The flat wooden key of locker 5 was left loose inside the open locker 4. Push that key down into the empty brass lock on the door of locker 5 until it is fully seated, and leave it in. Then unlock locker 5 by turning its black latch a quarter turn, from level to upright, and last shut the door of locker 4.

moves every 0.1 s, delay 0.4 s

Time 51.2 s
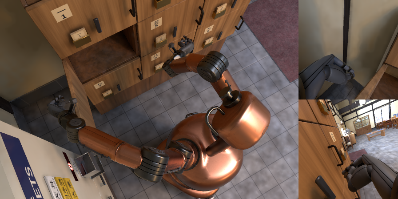C572 R541824438485536592599500516000t518537567i515538604m505537562r492533556e557749364 L405771339499561579600500502000t512465603i516457606m505463558r492465551e499730270

L513511505
L520505506
L525501508
L528500511i500503498
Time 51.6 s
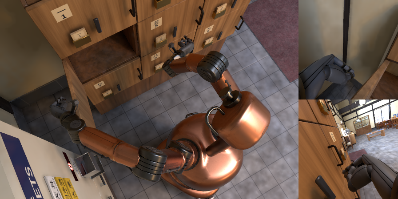C572 R541824438485536592599500516000t518537567i514540605m505537562r492533556e557749364 L405778340499561579600500502000t512465603i516457606m505463558r492465551e497731271

L529500514501500500500t500497499
L531501517501499500500
L532501523i500503499
L532501528501499500500
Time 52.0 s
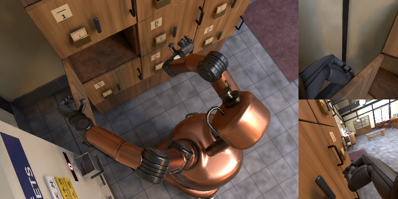C572 R541824437485536592599500516000t518537567i514540605m505537562r492533556e557749364 L413782342499562579600500502000t512465603i516457606m505463558r492465551e501730269

L530501532
L527501535501500500500
L523502538501499500500
L519501541
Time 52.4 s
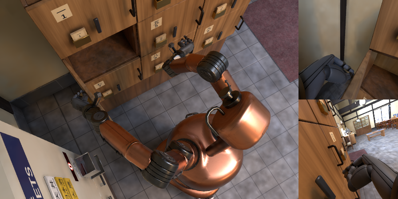C572 R541824437485536592599500516000t518537567i514540605m505537562r492533556e557749364 L426783350498561579600500503000t511464603i516456605m505463558r492465551e506729267

L514501543501499500500
L509500543
L504500542501500500500t502494498i501507497
L500501538502499500500t502486495i502515494m500500499r500500499
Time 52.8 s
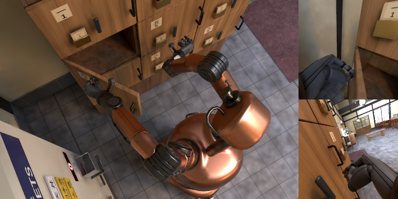C572 R541824437485536592599500516000t518537567i514540605m505537562r492533556e557749364 L437783365496560580600500504000t511464603i515456605m505463558r492465551e507728272

L497501534t503480491i503521489m500500498r500500498
L495500529t504480491m500500497
L493500524r500499498
L493500520501499500500t507482492m500500498r500499498
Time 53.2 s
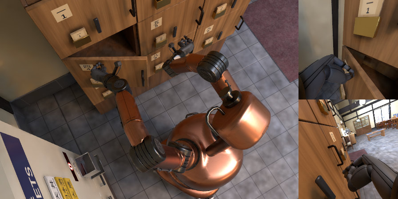C572 R541824437485536592599500516000t518537567i514540605m505537562r492533556e557749364 L441784383496559581600500505000t511464603i516457605m505463558r492465551e494731280

L494500516t506489496i502508496m500500498
L496499512t505499500i501498502m500500498r500499498
L497499505t504503502i500494504
L500499499t504503502m500499500r500501500
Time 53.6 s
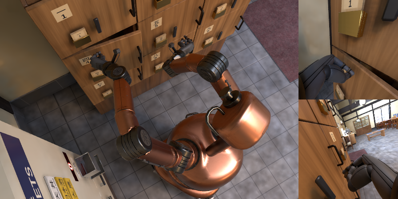C572 R541824438485536592599500516000t518537567i514540605m505537562r492533556e557749364 L439784397495558581600500506000t507457601i516466601m505463555r492465549e483736289

L505496490t503502501i500497501m500500502r500501502
L511492480t503502501r500501503
L517489471t502513504i499487504m500501503r500501503
L519488468t500536504i500466505m500500505r500501504
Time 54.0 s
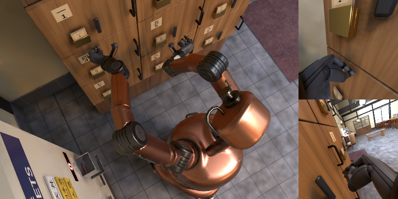C572 R541824438485536592599500516000t518537567i514540605m505537562r492533556e557749364 L437784402494558582600500507000t508458601i517464603m505463553r492463547e480739293

L516489471t499547501i500454502m500500505r500501505
L512492477t503541497i499461496m500500505r500501505
L507496487i498475495
L503498496
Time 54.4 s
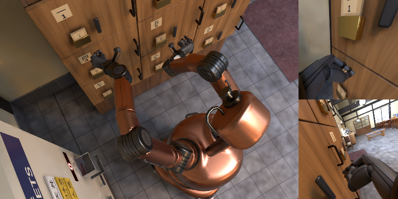C572 R541824438485536592599500516000t518537567i514540605m505537562r492533556e557749364 L441782394494557582600500507000t508460602i516462604m505463556r492465549e487734286

Lt502503500m500500501
Li499497499
hold
Lt501499500i499498499
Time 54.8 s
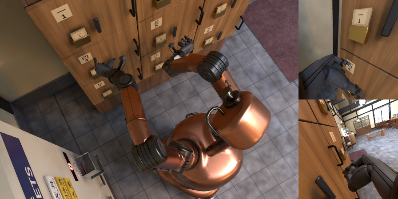C572 R541824437485536592599500516000t518537567i514540605m505537562r492533556e557749364 L447778384494557582600500507055t510508603i515417606m505463562r492466555e497730279

hold
hold
hold
hold
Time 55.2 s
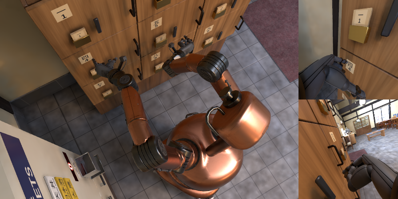C572 R541824438485536592599500516000t518537567i514540605m505537562r492533556e557749364 L447778384494557582600500507061t512511603i514412604m505463562r492466555e498730278

hold
hold
hold
hold
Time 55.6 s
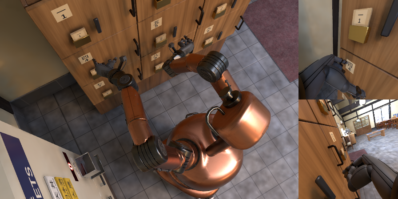C572 R541824438485536592599500516000t518537567i514540605m505537562r492533556e557749364 L447778384494557582600500507059t513510603i513413605m505463562r492466555e497730279

hold
hold
hold
hold
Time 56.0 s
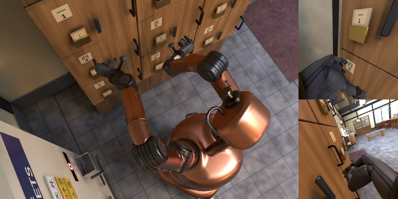C572 R541824438485536592599500516000t518537567i514540605m505537562r492533556e557749364 L447778384494557582600500507059t513510603i513413605m505463562r492466555e497730278

done
